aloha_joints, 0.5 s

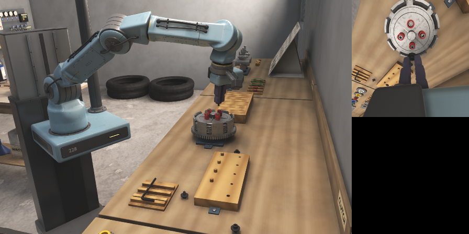R joints -9 54 39 53 -58 106 -169, 632 279 149, -15 2 -99, 9 100 0, 8. Torso joints 481. Base. Camera 1305 -438 460, -73 59 -35, 64 77 -5
[-0.166, 0.949, 0.682, 0.922, -1.018, 1.844, -2.947, 0.11, 0.481, 0.000, 0.000, 0.000]

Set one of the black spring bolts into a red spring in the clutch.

[-0.189, 0.968, 0.745, 0.995, -1.055, 1.800, -2.984, 0.01, 0.482, 0.000, 0.000, 0.000]
